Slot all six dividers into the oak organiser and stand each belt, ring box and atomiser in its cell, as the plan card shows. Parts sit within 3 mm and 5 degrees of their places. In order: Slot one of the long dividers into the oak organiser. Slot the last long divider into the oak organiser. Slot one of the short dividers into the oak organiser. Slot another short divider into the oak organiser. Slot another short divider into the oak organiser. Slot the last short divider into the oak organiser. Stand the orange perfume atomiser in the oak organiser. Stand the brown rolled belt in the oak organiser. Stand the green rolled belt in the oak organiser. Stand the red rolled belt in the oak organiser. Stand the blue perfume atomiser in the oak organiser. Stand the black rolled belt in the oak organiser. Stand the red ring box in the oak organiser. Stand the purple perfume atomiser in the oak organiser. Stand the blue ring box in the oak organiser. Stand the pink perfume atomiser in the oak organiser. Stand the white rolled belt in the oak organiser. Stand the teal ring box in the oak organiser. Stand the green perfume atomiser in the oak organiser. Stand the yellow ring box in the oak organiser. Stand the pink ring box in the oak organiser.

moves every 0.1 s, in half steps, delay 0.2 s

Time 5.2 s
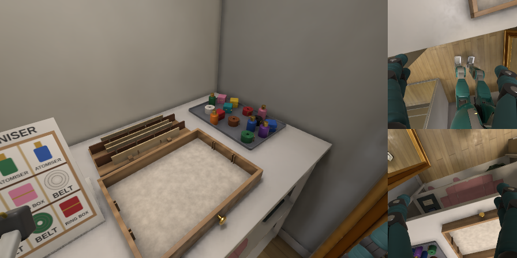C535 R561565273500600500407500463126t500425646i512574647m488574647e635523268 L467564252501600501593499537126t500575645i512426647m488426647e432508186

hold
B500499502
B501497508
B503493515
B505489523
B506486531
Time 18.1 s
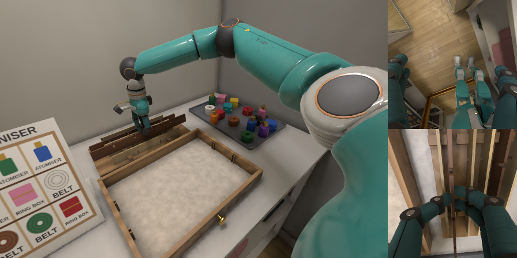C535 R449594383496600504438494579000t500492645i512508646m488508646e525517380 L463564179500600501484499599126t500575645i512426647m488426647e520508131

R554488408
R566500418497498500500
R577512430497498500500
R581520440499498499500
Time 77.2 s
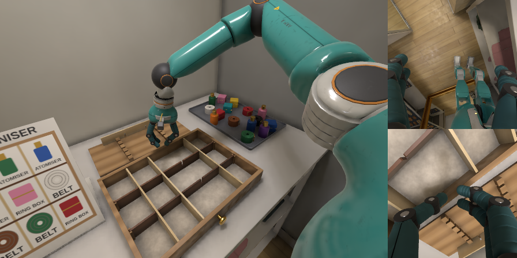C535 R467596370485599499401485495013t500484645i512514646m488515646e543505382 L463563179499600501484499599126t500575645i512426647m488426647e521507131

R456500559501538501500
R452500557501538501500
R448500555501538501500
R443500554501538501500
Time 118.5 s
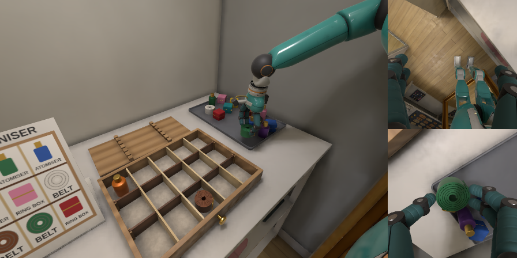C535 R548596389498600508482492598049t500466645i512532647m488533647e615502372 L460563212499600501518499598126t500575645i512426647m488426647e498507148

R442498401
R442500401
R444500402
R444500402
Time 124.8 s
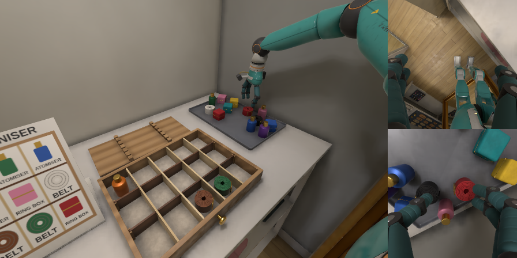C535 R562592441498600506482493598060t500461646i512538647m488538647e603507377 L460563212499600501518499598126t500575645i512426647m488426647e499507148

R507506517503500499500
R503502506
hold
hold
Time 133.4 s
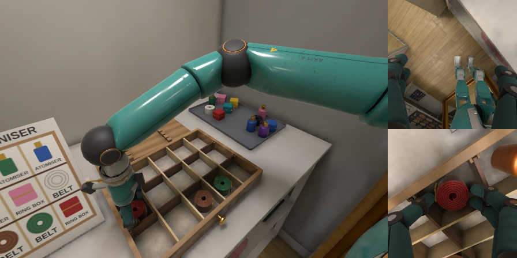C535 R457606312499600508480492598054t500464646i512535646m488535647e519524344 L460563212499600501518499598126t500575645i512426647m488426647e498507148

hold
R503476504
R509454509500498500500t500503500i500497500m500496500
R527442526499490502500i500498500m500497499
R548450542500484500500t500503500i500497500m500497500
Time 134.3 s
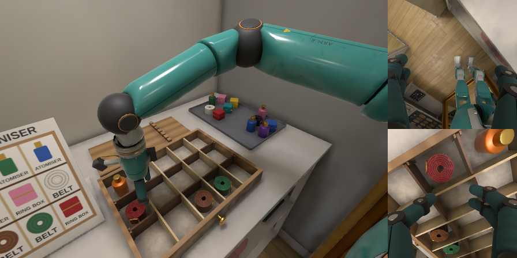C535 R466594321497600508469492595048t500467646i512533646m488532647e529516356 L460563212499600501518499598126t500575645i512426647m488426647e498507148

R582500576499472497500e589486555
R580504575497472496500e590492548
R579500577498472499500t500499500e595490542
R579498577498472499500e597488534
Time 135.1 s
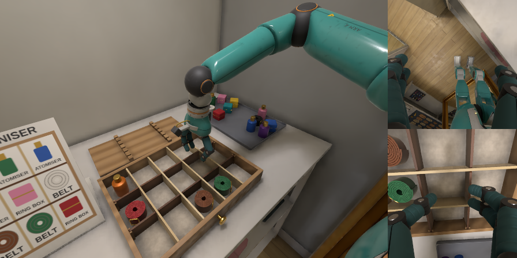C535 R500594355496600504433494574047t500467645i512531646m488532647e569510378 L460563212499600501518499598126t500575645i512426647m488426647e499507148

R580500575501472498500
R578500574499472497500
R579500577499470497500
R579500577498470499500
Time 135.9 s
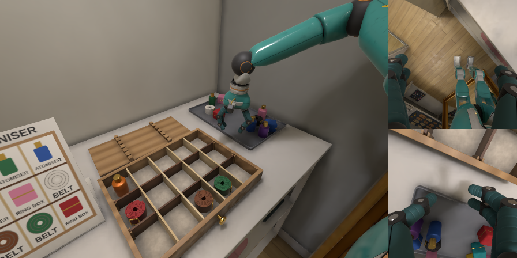C535 R534594388497600501408496540047t500467645i512531646m488532647e605505376 L460563212499600501518499598126t500575645i512426647m488426647e499507148

R576500573501472498500
R576502570501474498500
R558500556501478498500
R540500540501484498500
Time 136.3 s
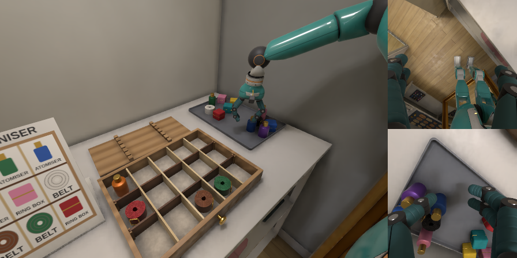C535 R551594404497600501402497520047t500467645i512531646m488532647e615504373 L460563212499600501518499598126t500575645i512426647m488426647e499507148

R519500519
R506500506
hold
hold
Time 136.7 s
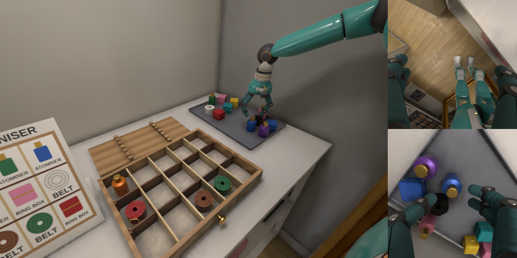C535 R560594413498600500400498508047t500467645i512531646m488532647e617504372 L460563212499600501518499598126t500575645i512426647m488426647e499507148

hold
hold
R498498499
R498496499
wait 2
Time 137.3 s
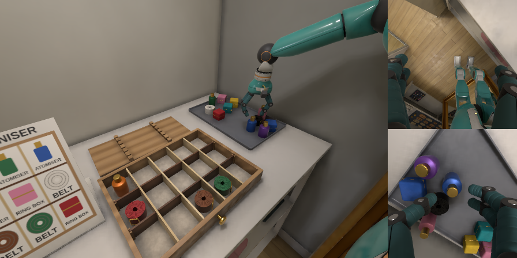C535 R560594413498600501400498508047t500467645i512531646m488532647e617504372 L460563212499600501518499598126t500575645i512426647m488426647e499507148

hold
R500514500498498499500
R500528500
R500538500
R502540501
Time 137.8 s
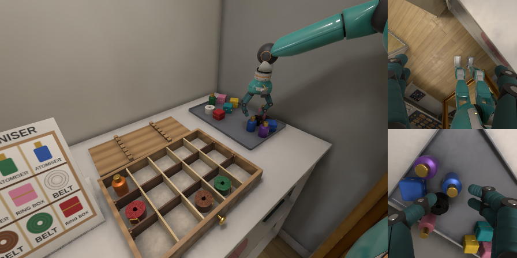C535 R560594413498600500400498508047t500467645i512531646m488532647e617504372 L460563212499600501518499598126t500575645i512426647m488426647e499507148

R500536500
R500528500
R500516500
hold
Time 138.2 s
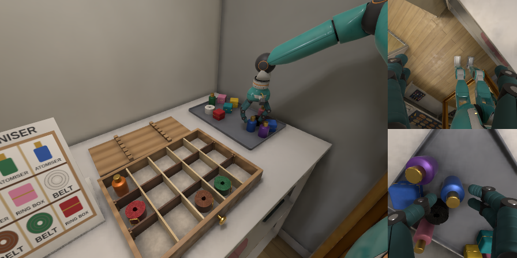C535 R560602413499600500400499507047t500467645i512531646m488532647e613505374 L460563212499600501518499598126t500575645i512426647m488426647e499507148

hold
Rt500504500i500496500m500496500
Rt500505500i500495500m500495500
Rt500505500m500495500
Rt500505500i500495500m500495500
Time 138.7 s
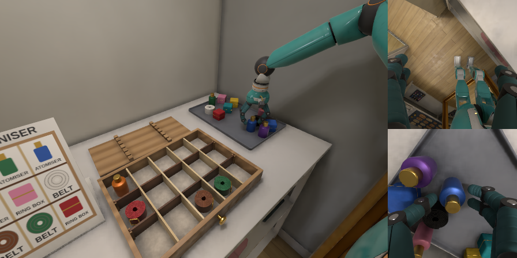C535 R560604413499600500400499507046t500468645i512531646m488531647e612505375 L460563212499600501518499598126t500575645i512426647m488426647e499507148

Rt500505500i500495500m500495500
Rt500505500i500495500m500495500
Rt500502500i500499500m500499500
Rt500506498i500496499m500496499
Rt500511497i500493498m500493498
Rt500512496i500492497m500492497
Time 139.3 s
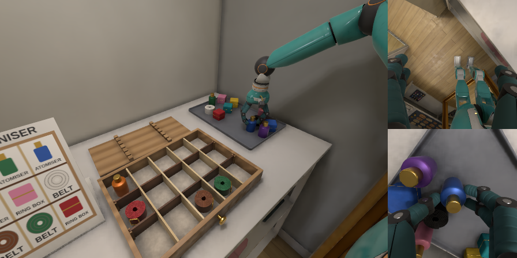C535 R560604413499600500400499507033t500474646i512525647m488525647e612505375 L460563212499600501518499598126t500575645i512426647m488426647e499507148

Rt500512496i500491497m500490497
Ri500491498
hold
hold
R498476499
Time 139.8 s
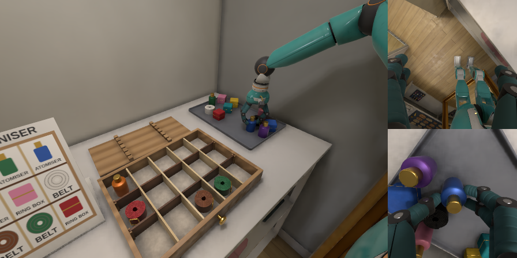C535 R560604413499600500400499507032t500475645i512524646m488524646e612505375 L460563212499600501518499598126t500575645i512426647m488426647e499507148

R491452495
R473434488
R453434477500502500500e508502498
R429450466500504500500
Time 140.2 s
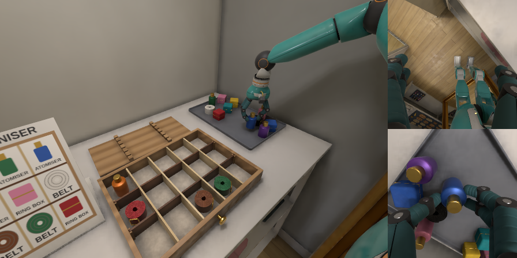C535 R559598412499600500400499507032t500475645i512524647m488524646e614504374 L460563212499600501518499598126t500575645i512426647m488426647e499507148

R411474459500504500500
R402490454500504500500
R400496453499504502500
R401500451499504502500
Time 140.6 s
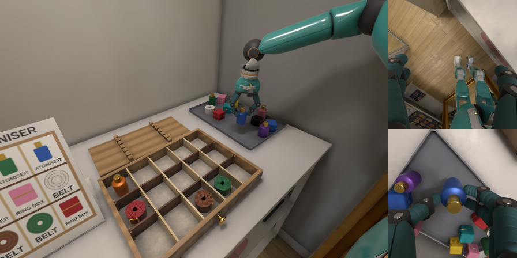C535 R543589405498600501400498510032t500475645i512524647m488524646e611505375 L460563212499600501518499598126t500575645i512426647m488426647e499507148

R401500451500504500500
R400500453500504500500
R402500454500504500500
R406500456500504500500
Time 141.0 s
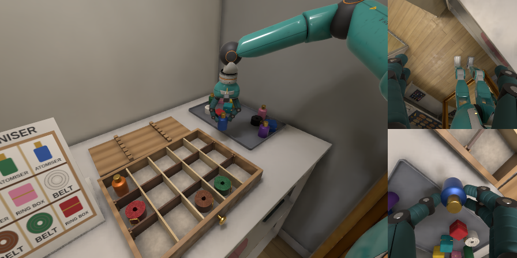C535 R522589394498600500401498513032t500475645i512524647m488524646e596507378 L460563212499600501518499598126t500575645i512426647m488426647e499507148

R416500462501504503500
R441504470
R465508481500502500500e462502495
R484508491
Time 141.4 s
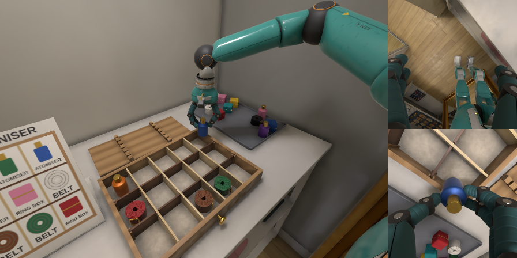C535 R503589385498600500401498516032t500475645i512524647m488524646e579510379 L460563212499600501518499598126t500575645i512426647m488426647e499507148

hold
hold
hold
hold
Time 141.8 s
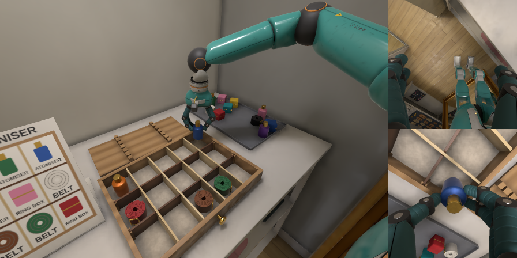C535 R500590383498600500401498517032t500475645i512524647m488524646e573510378 L460563212499600501518499598126t500575645i512426647m488426647e499507148

hold
R502502501
hold
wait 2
R500518500
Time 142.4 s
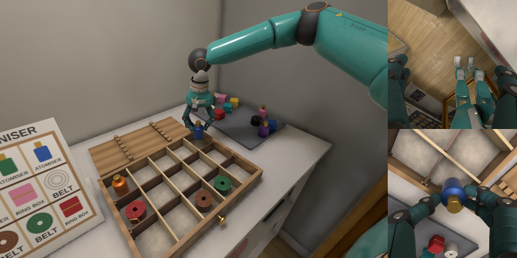C535 R500591383498600500401498516032t500475645i512524647m488524646e574510378 L460563212499600501518499598126t500575645i512426647m488426647e499507148

R500538500
R500552500
R500550500
R500538500
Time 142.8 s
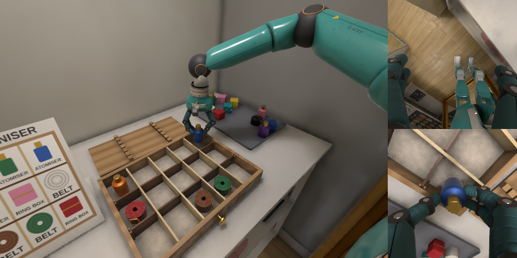C535 R500596383498600500401498516032t500475645i512524647m488524646e573512379 L460563212499600501518499598126t500575645i512426647m488426647e499507148

R500524500t500508498i500493498m500493499
Rt500503499i500498499m500498499
R500504500t500499500i500501500m500501500
Rt500498500i500502500m500502500
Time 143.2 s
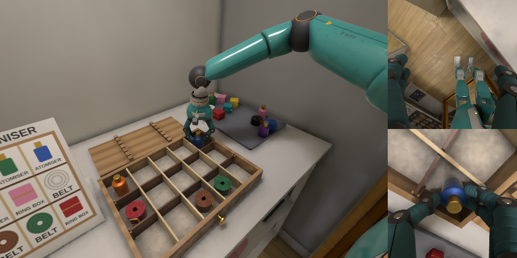C535 R500603383498600500401498517032t500475645i512525647m488525647e571515379 L460563212499600501518499598126t500575645i512426647m488426647e499507148

Rt500497500i500503500m500503500
Rt500497500i500504500m500503500
Ri500503500
Rt500498500
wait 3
R502478501
R505454503t500496500i500504500m500504500
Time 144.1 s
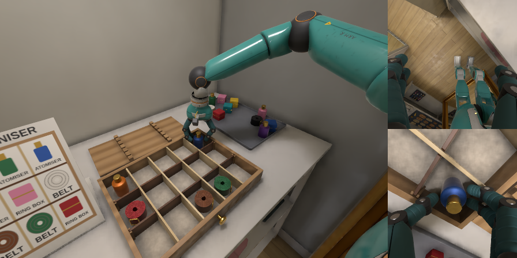C535 R500604383498600500401498516042t500470646i512529647m488529647e571515379 L460563212499600501518499598126t500575645i512426647m488426647e499507148

R518442509t500491500i500509500m500509500
R536444522499498502500
R559462534m500506500
R577482546501498503500
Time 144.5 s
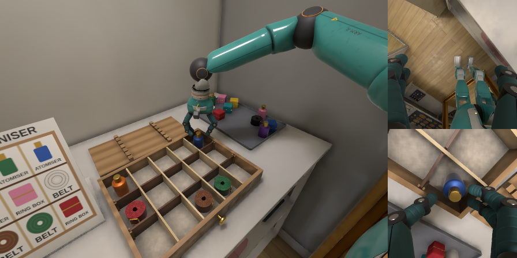C535 R501597384498600500401498516046t500468646i512531647m488531647e574512379 L460563212499600501518499598126t500575645i512426647m488426647e499507148

R588496552
R591500554500496500500
R592500557500496500500
R590500556501496503500
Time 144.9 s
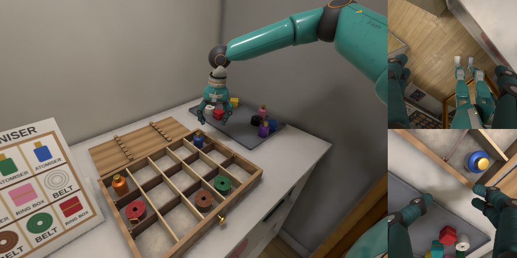C535 R517590394496600501401496515060t500461646i512538647m488538647e590508379 L460563212499600501518499598126t500575645i512426647m488426647e499507148

R591500554
R591500554499498502500e559494484
R592500557499498502500
R589500555501496503500
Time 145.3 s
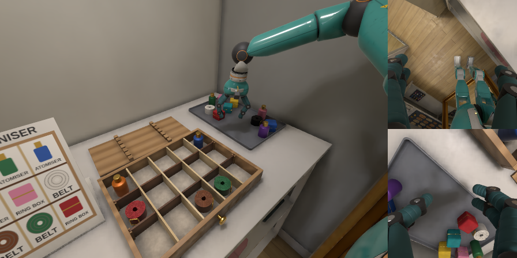C535 R536590406494600501401494512060t500461646i512538647m488538647e604505377 L460563212499600501518499598126t500575645i512426647m488426647e499507148

R590500556502496501500
R591502554
R579502547500498500500
R567502541501498503500
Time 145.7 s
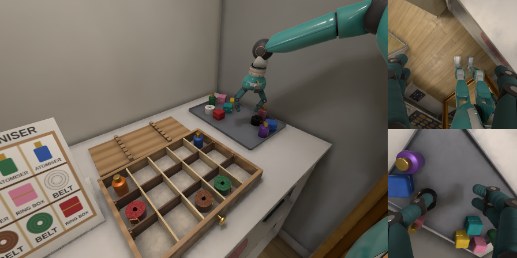C535 R556590418493600501401493509060t500461646i512538647m488538647e615504373 L460563212499600501518499598126t500575645i512426647m488426647e498507148

R543512525
R522520514
R506514506
hold
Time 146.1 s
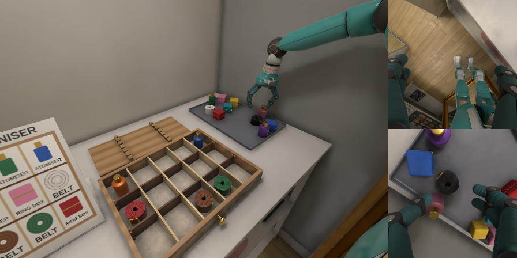C535 R570592426491600500401491508060t500461646i512538647m488538647e618504372 L460563212499600501518499598126t500575645i512426647m488426647e498507148

hold
hold
hold
hold
hold
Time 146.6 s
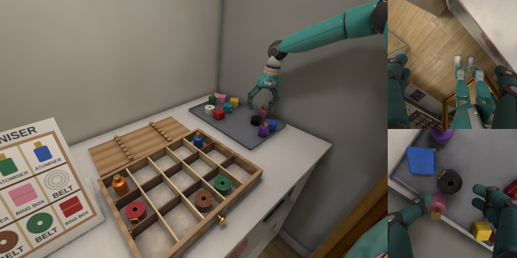C535 R571593427492600501401492508060t500461646i512538647m488538647e618504372 L460563212499600501518499598126t500575645i512426647m488426647e498507148

R498498499
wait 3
R501518498500498500500
R501538498501498498500
R498550499
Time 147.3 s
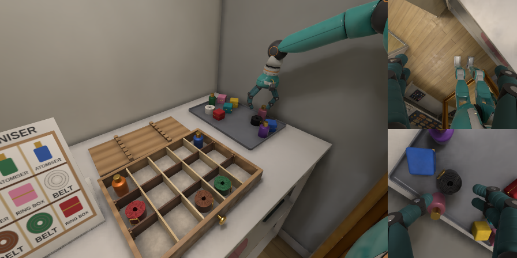C535 R570593427492600501401492508060t500461646i512538647m488538647e618504372 L460563212499600501518499598126t500575645i512426647m488426647e498507148

R500552500
R500550500
R500540500
R500522500
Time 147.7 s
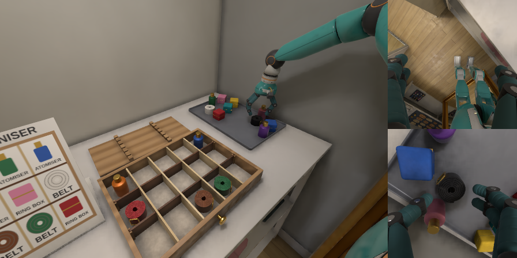C535 R570603427493600501401493507060t500461646i512538647m488538647e613506374 L460563212499600501518499598126t500575645i512426647m488426647e498507148

hold
hold
Rt500504500i500496500m500496500
Rt500505500i500495500m500495500
Rt500505500i500495500m500495500
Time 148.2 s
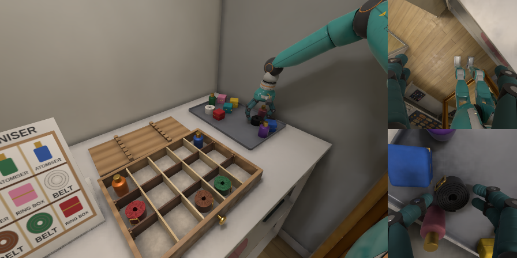C535 R570608427492600501401492507060t500461646i512538647m488538647e611507375 L460563212499600501518499598126t500575645i512426647m488426647e498507148

Rt500505500i500495500m500495500
Rt500501500i500495500m500499500
Rt500502500i500499500m500498500
Rt500506499i500497499m500496499
Rt500510498i500495499m500493499
Ri500494499
Rt500510498i500493499m500492499
Ri500492499
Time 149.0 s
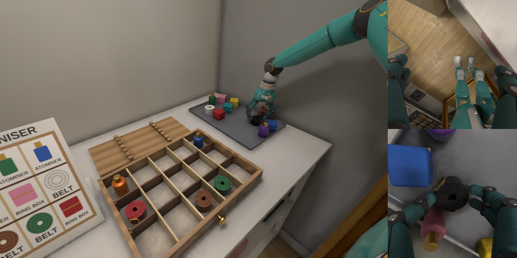C535 R570608427492600501401492507049t500466646i512533647m488533647e611507375 L460563212499600501518499598126t500575645i512426647m488426647e498507148

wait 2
R499476497
R495452493
R480436478500502500500
R464434462e536490483
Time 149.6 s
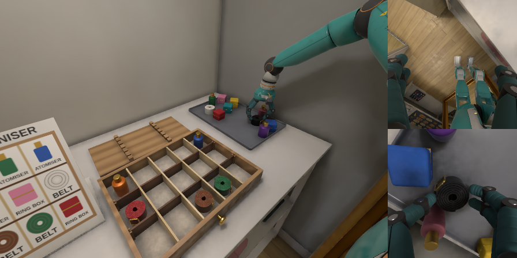C535 R570606426492600501401492507049t500467645i512533647m488533647e612506375 L460563212499600501518499598126t500575645i512426647m488426647e498507148

R443452449500504500500
R424474439499506502500
R415492434498506499500
R410496435500506500500
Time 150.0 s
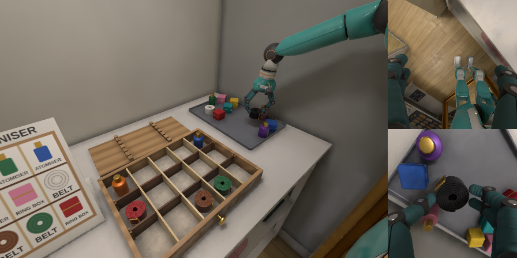C535 R563593419492600502401492509049t500467645i512533647m488533647e618504372 L460563212499600501518499598126t500575645i512426647m488426647e499507148

R410498435499506502500
R412500436499506502500
R413500435498506499500
R413500430500506500500
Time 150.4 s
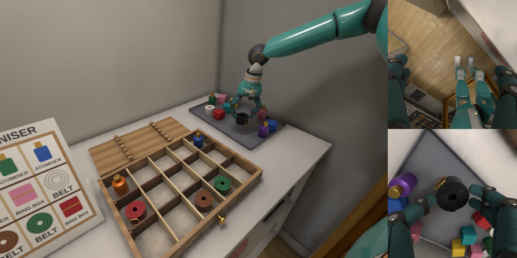C535 R544592405492600502401492514049t500467645i512533647m488533647e612504374 L460563212499600501518499598126t500575645i512426647m488426647e499507148

R418500429499506502500
R421500423499506502500
R426500419500506500500
R432500416500506500500
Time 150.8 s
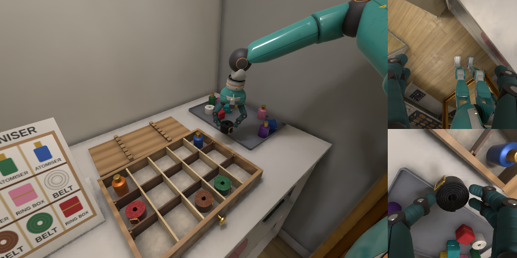C535 R526593390492600502402492518049t500467645i512533647m488533647e600506378 L460563212499600501518499598126t500575645i512426647m488426647e499507148

R437498409499506502500
R446498407499506502500e436502500
R450500403500506500500e429504496
R454498400500506500500e429506493
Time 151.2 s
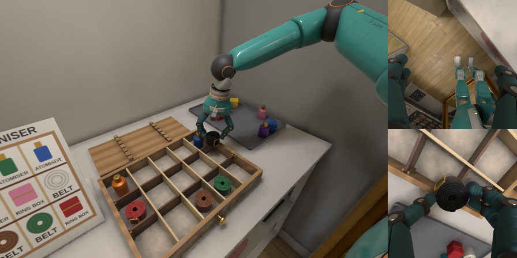C535 R511592372492600502403492523049t500467645i512533647m488533647e587509379 L460563212499600501518499598126t500575645i512426647m488426647e499507148

R462500398498506499500e428510491
R465498397499506502500e428506486
R468502394498506499500e422506481
R467496393499506502500e419504472
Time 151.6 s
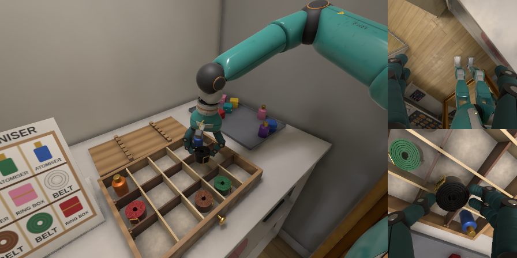C535 R502592350492600503404492527049t500467645i512533647m488533647e572510378 L460563212499600501518499598126t500575645i512426647m488426647e499507148

R469500397500506500500e416504466
R469502397498506499500
R465500404
R464500415499504502500
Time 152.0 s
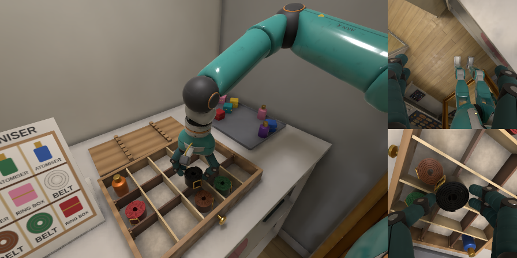C535 R495592327492600503405492531049t500467645i512533647m488533647e554511372 L460563212499600501518499598126t500575645i512426647m488426647e499507148

R471504439499504502500
R482510461
R491508484
hold
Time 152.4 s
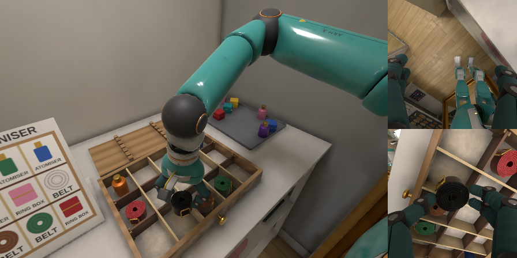C535 R488593309492600503407492535049t500467645i512533647m488533647e539513364 L460563212499600501518499598126t500575645i512426647m488426647e499507148

hold
hold
hold
hold
